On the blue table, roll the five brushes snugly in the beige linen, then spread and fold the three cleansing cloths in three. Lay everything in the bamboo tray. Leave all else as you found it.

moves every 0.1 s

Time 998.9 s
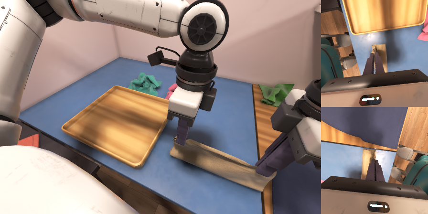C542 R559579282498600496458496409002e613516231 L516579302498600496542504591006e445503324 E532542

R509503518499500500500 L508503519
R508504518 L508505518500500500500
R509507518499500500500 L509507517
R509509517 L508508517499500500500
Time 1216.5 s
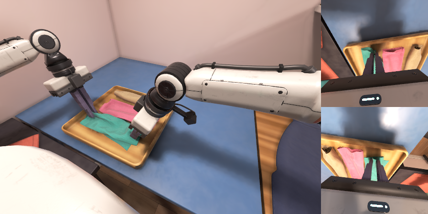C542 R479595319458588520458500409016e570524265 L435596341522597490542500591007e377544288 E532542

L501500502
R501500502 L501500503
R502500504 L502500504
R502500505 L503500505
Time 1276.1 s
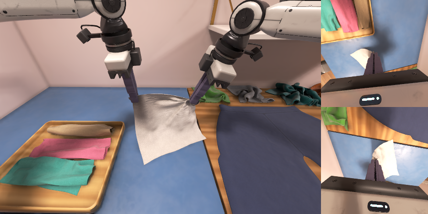C536 R530566348473593524495524403003e595509275 L480561343508598517501483599002e413501290 E508536

R506466468498502502500e517484479 L506463475
R506467466497502502500e515485479 L506465474500500499500
R505468466497502502500e514486479 L505466473500500499500
R505469466497502502500e513488479 L504468473499501499500
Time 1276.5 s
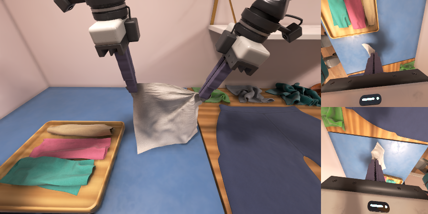C536 R532551333471593523490521403003e603502265 L482546331509598517501482598002e412494284 E508536

R505475466496502502500e513491480 L505473473
R505481465496502501500e512493481 L505479473498500500500
R505488465496502501500e513495482 L505486472
R504494465496502501500e513498483 L505492472497500501500
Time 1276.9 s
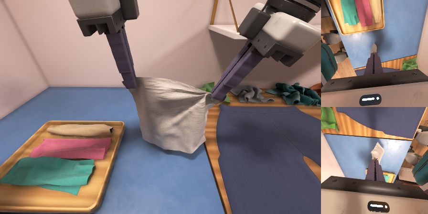C536 R535544317470593519487516402003e609498256 L484537319509598515502484599002e411489279 E508536

R504497465496502501500e512499484 L504495472496500501500
R504499466496502500500e511500484 L504497472497500502500
R503500467496502500500e510500485 L504498473497500502500
R503501469496502500500e509501487 L504500476
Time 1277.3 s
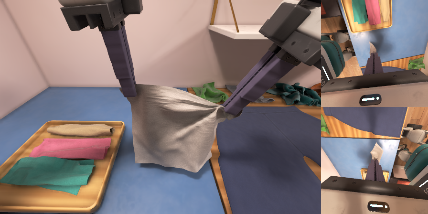C536 R536543302470594516483511402003e614498249 L486536307507599511502489599002e412486276 E508536

R503503473495502501500e509502489 L503502479498500501500
R502504476495501500500e508503490 L502503480498499501500
R502505477496501500500e506503491 L502504481498499501500
R502506478497502500500e507503491 L502504482498500501500
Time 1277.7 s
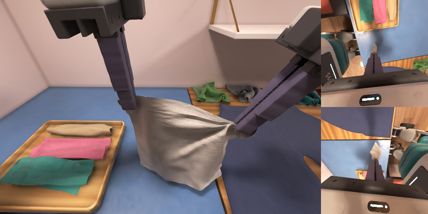C536 R537545291470595511481505402003e618499244 L487537298505599509501491600002e412485274 E508536

R502505480497502500500e507503492 L502504484498500501500
R501505482496502500500e505502493 L502504486498500501500
R501504486 L501503489
R501502491498501500500 L501502492
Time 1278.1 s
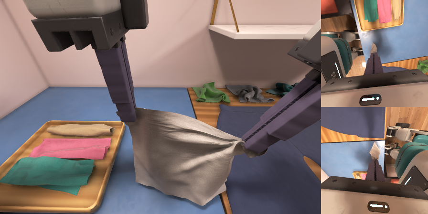C536 R538547284470595508478501402003e620500240 L488539292504600507501493600002e412484273 E508536

R501501495
L500500499
hold
L500500500500500501500
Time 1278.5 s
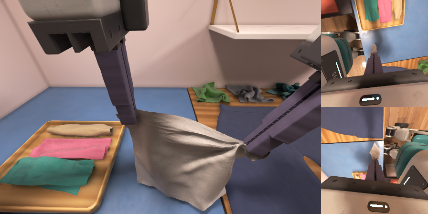C536 R538547283470595507478500403003e621501240 L488539292504600507501493600002e412484273 E508536

hold
hold
hold
hold
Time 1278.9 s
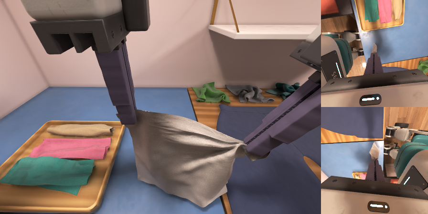C536 R538547283470595507478500402003e621501240 L488539292503600507501493600002e413483273 E508536

hold
hold
hold
hold
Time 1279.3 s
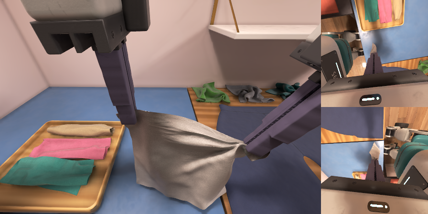C536 R538547284470595507478500402003e621501240 L488539292503600507502493600002e413483273 E508536

hold
hold
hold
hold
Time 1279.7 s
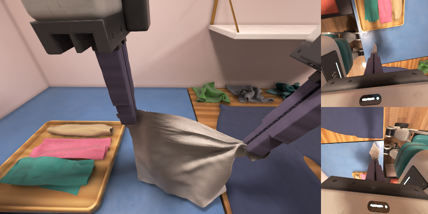C536 R538547284470595507478500402003e621501240 L488539292503600507502493600002e413483273 E508536

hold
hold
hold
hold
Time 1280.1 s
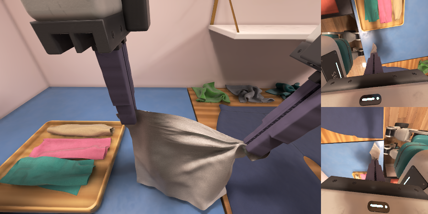C536 R538547284470595507478500402003e621501240 L488539292503600507502493600002e413483273 E508536

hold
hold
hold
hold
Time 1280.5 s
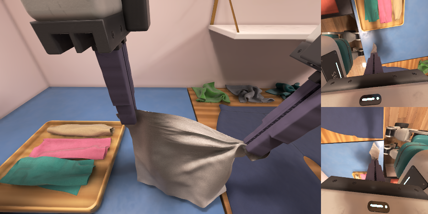C536 R538547284470595507478500402003e621501240 L488539292503600507502493600002e413483273 E508536

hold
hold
R496505505501499500500 L497505505501500500500
R493511510502498500500 L494510512502500500500e493504501
R489519517504498500500 L489517520502500499500e490507503
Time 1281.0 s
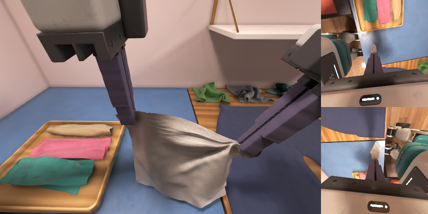C536 R537550286470595508479502402003e620501242 L487541294503600508502492600002e412484274 E508536

R486524523505498500500 L487523526503500499500
R485528527505497500500 L486528531505500500500
R487529530506497500500 L487530535505500500500
R489529533506498500500e490504519 L489531538504500499500e491516510
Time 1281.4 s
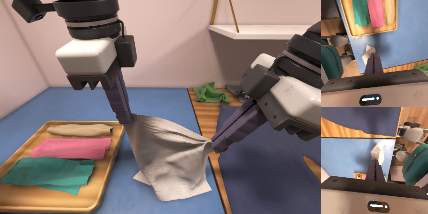C536 R531562297470594514484509402003e616502251 L481553307504599514501486599002e406491278 E508536

R490529535505499500500e488504520 L490532539504500499500e494515510
R493528536504500500500e489507521 L491532538504500499500e496516512
R494528536504499500500e489509521 L493533538504500499500e498516513
R496527534504499500500 L495532536
